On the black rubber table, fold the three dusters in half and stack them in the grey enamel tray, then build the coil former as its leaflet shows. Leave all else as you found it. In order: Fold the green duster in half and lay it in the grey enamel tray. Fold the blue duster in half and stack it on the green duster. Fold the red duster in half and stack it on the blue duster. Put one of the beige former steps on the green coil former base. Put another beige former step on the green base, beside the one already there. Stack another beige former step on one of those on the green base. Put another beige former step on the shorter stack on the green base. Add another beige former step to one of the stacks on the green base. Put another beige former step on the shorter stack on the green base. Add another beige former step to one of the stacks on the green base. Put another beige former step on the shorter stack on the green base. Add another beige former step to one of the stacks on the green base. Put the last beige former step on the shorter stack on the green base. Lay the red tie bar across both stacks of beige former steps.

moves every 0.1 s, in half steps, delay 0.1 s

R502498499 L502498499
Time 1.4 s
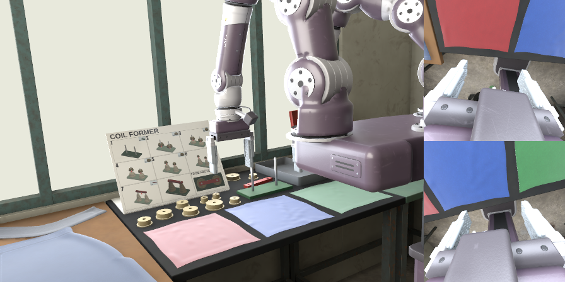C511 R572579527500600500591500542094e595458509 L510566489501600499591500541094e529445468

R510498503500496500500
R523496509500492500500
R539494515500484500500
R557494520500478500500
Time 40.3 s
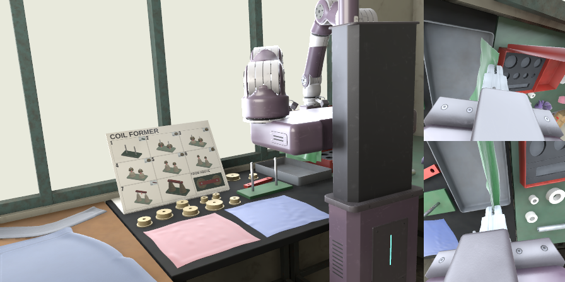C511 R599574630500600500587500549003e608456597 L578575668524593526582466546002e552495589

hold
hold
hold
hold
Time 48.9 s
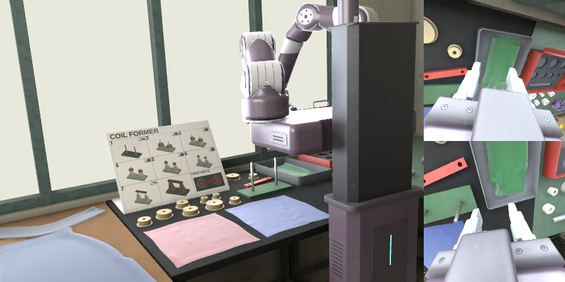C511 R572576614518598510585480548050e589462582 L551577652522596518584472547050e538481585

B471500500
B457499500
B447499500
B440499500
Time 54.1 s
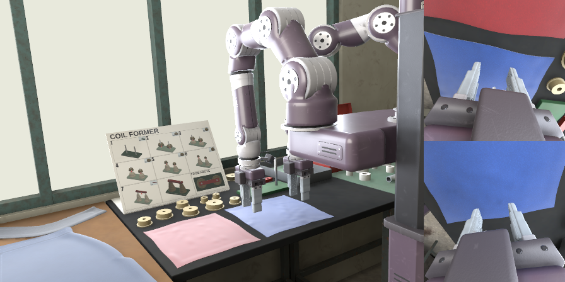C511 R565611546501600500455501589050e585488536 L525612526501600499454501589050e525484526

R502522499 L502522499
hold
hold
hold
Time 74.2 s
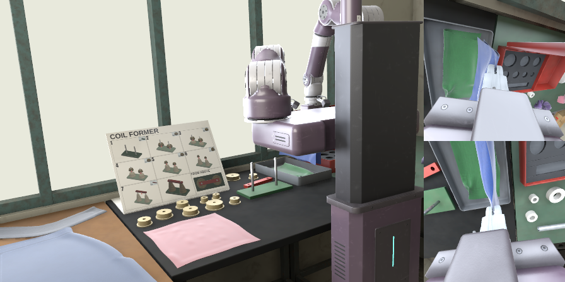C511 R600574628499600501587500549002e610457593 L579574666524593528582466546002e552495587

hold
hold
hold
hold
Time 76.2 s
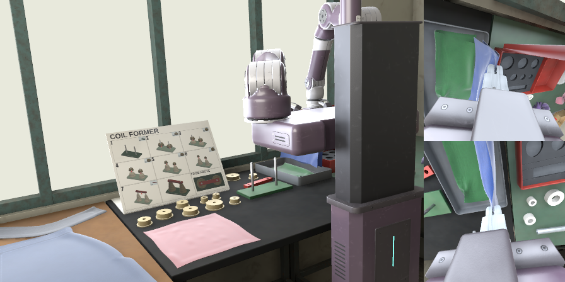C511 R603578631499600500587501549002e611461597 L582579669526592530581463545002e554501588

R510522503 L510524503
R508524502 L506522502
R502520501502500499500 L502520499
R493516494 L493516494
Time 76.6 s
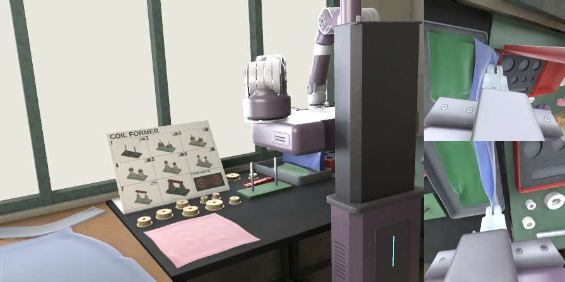C511 R605583632500600500587500549002e612464600 L584584670526592530581463545002e555508588

R484510489503500497500 L484510489
R478508483502500494500 L475508485499500502500
R474508482502500494500 L474508482
R476510483503500497500 L474508482497500503500
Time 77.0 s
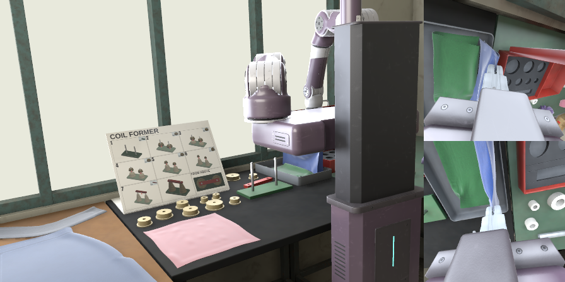C511 R601586630503600502587496549002e607466599 L580587668525592530581463545002e553505588

R477510485503500497500 L477510485
R479512486503500497500 L479514486
R479514486503500497500 L479514486498500501500
R481514486503500497500 L479514486
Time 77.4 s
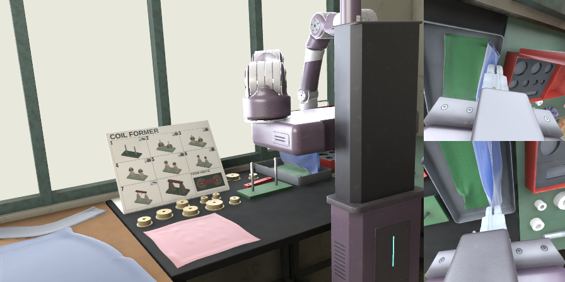C511 R596589628506600504587493549002e603468598 L575590665524593528582465546002e551504588

R481514486504500495500 L479514486498500501500
R480516488 L480514488498502501500
R480516488501500496500 L482516489
R482518489501500496500 L482518489
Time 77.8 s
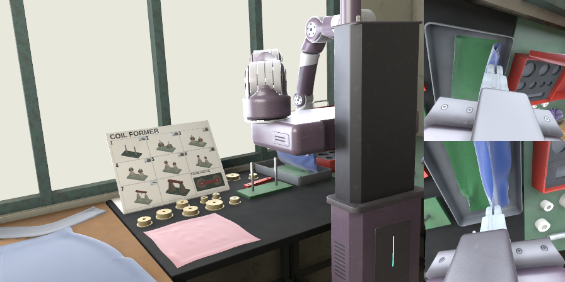C511 R592593625509599505587490549002e599471597 L571593663523594527582467546002e549504588

R485518487504500495500 L482518489498500499500
R485518487 L482518489
R483518487503500497500 L483518487498500501500
R483518487 L483518487
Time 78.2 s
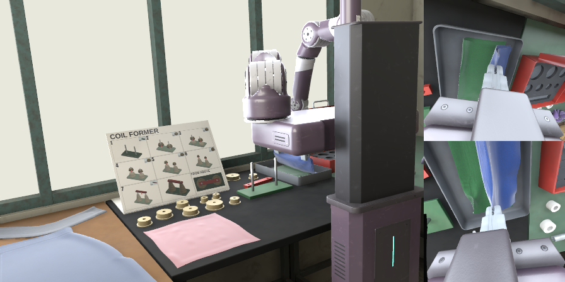C511 R589597624512599507586486548002e595476596 L568597661523594525582467546002e547506589

R484518489503500497500 L482520489498500501500
R484518489 L484520489
R484520489501500496500 L484518489498502501500
R487520488501500496500 L484518489
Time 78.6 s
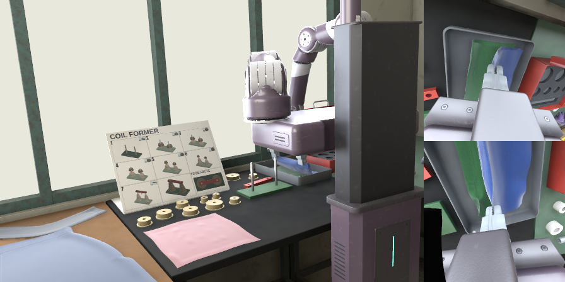C511 R586601622515599508586483548002e592480595 L565602659523595523583469546002e546508589

R484518489503500497500 L484518489
R484518489503500497500 L484520489498500501500
R484520489503500497500 L484520489
R486520490 L484520489498500501500
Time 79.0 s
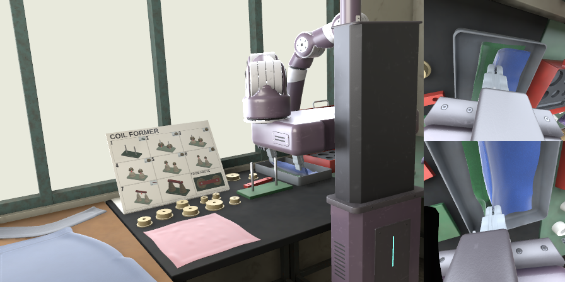C511 R582606620517598510586480548002e588485593 L561607658522595522583470547002e544511589

R488520490502500499500 L486518490498502501500
R488518490 L488516492498502501500
R490514491 L490514493498500501500
R493508494500500500500 L493510494498500501500
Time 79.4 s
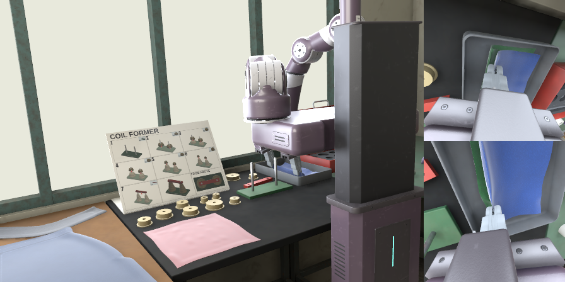C511 R580610618518598511585479548002e586489592 L559611656521596519584472547002e543514589

R495506496 L495504495
L499500498
L499500498498500499500
L501498498
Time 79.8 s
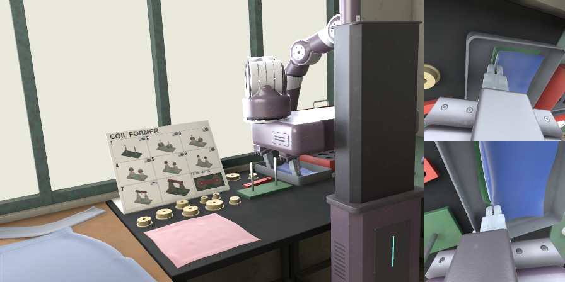C511 R579611618518598511585479548002e585490592 L558611656521596518584472547002e543515589

hold
hold
R501498498500500500512 L501498498502500501512
hold
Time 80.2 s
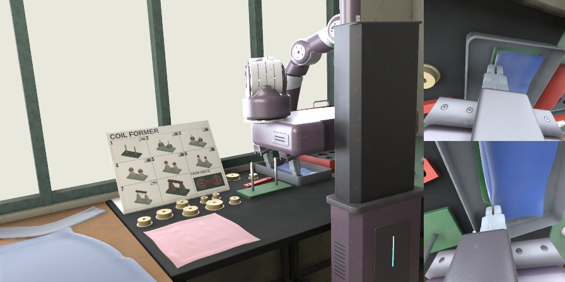C511 R579611618518598510585479548012e585490592 L558611656521596518584472547007e543516589

hold
hold
R501498498500500500510 L499498498500500500510
hold
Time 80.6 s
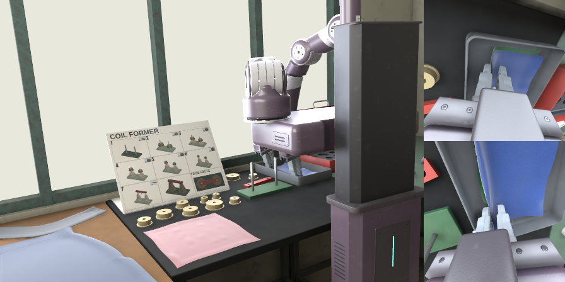C511 R580611618518598510585479548024e585490592 L558611656521596519584472547024e543515589

hold
hold
R497496497 L499494496
R493490494 L494490492
R490482493 L490482491
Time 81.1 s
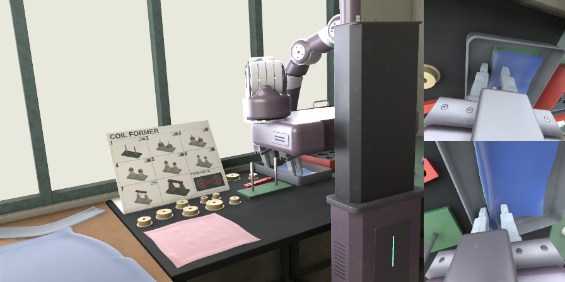C511 R579610618518598510585479548024e585489592 L558611656521596518584472547024e542514589

R488476490 L486474492
R487468488 L484466491
R484456489 L483456487
R484444489 L485444487
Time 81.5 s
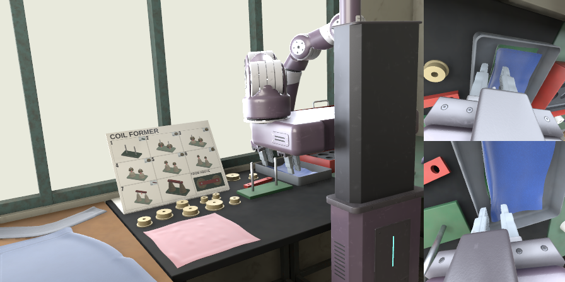C511 R576602616518598511585479548024e585483589 L554603654521596519584472547024e541506588

R486432490 L486432490
R490426491500500500510 L488424490498500499510
R490422493 L488420490
R490424491499500498510 L490422493500500500510
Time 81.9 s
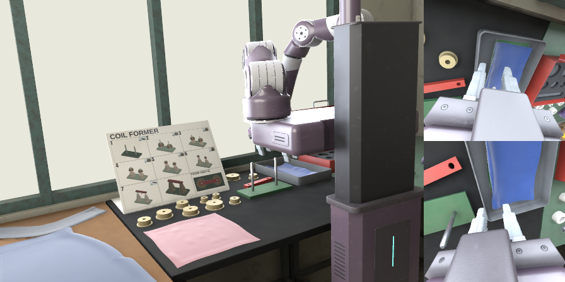C511 R573589615517598511585480548034e587471584 L552590652522596519584472547034e539492586

R491430493 L491428493
R495444496498500499508 L493442494498502499508
R497460497 L497458497
R499476498 L498474499
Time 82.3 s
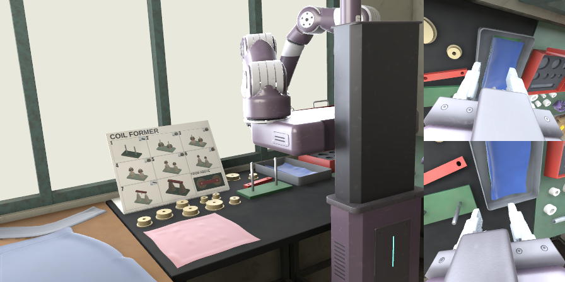C511 R572577614518598510585480548049e590463581 L551578652522596518584472546049e538483584

R499488498 L501488498
hold
hold
hold
B497501500
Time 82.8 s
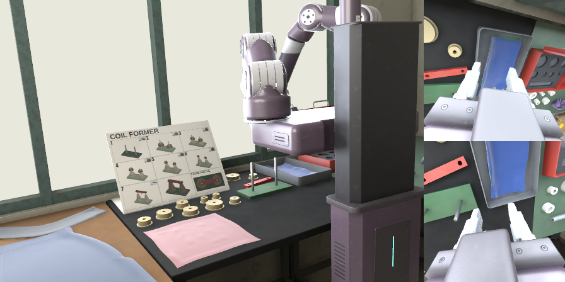C511 R572576614518598510585480548049e590462580 L551576652522596518584472546049e538483583

B488504500
R501498496 B475508500
B461512500
B450516500
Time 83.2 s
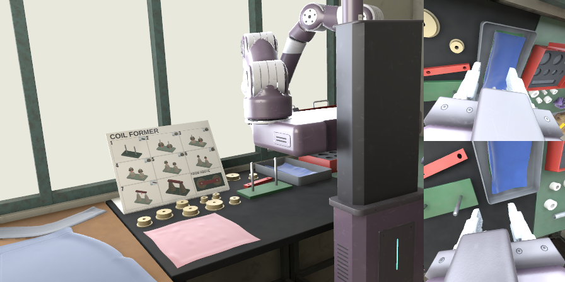C511 R573576605518598509585480548049e592462570 L552577643522596517584472547049e539482573

B443518499
B441519499
B443518500
L497502503 B448516500
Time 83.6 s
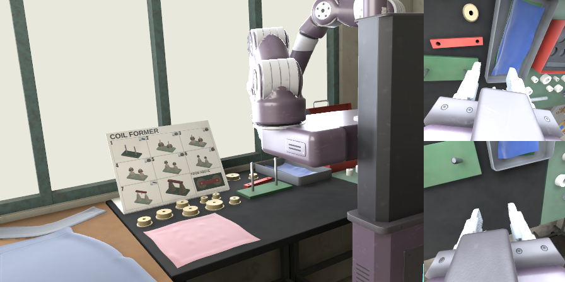C511 R576575579518598510585479548049e594462546 L555576617522596518584472546049e542483549

B457513500
B470510500
B485505500
hold
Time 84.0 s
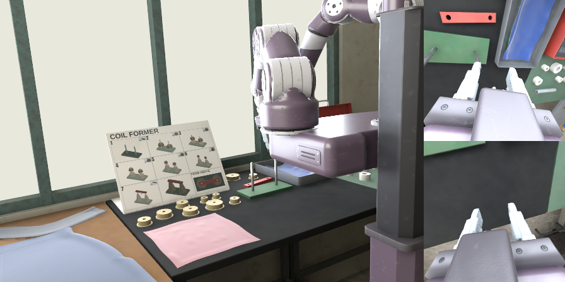C511 R578575564518598511585479548049e596462532 L557576602522596519584472546049e544483535

hold
hold
hold
hold
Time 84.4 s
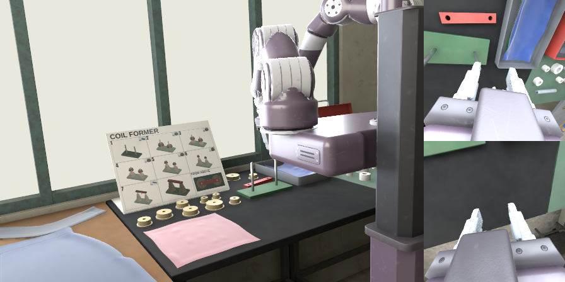C511 R578576566518598510585480548049e596462532 L557577604522596518584472546049e544483535

hold
hold
hold
R493498494500496500500 L489500488500496500500
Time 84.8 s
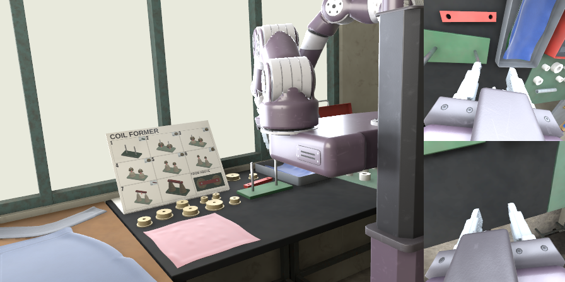C511 R578576566518598510585480548049e596462532 L557576604522596518584472546049e544483535

R488498484499492502500 L477498473498492501500
R480498476497486503500 L461496456495486503500
R473500470495482503500 L447498443493482504500
R466500465495478503500 L438498434493478504500
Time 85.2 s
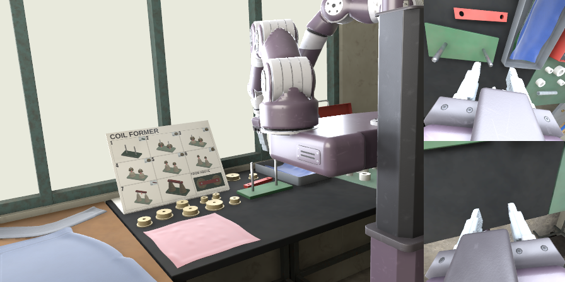C511 R574576562516598510581482556049e595462530 L549576596519597517580475555049e541477532

R462500464495476505500 L434500431493476504500
R461500462495476505500 L433500429491476504500
R461502462495476505500 L433500427490476505500
R460502464495474505500 L435500428490476505500
